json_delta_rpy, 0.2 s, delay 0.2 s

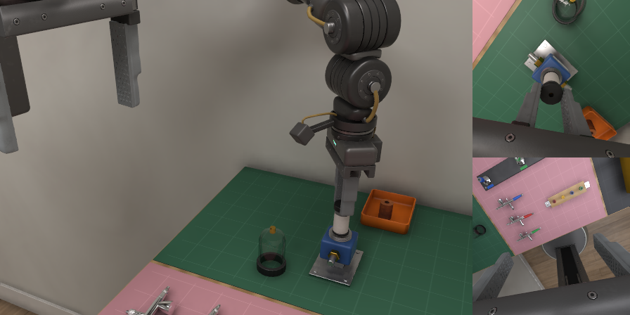R 456 31 404, 0 0 -100, 0 -100 0, 110. L 514 466 126, 1 0 -100, -67 74 -1, 28. Camera 797 -192 553, -54 71 -45, 79 61 0

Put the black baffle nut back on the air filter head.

{"left": {"position": {"x": 0.2, "y": 0.2, "z": -4.3}, "rotation": {"roll": 0.0, "pitch": 0.0, "yaw": -2.0}, "grip": 0.00}}
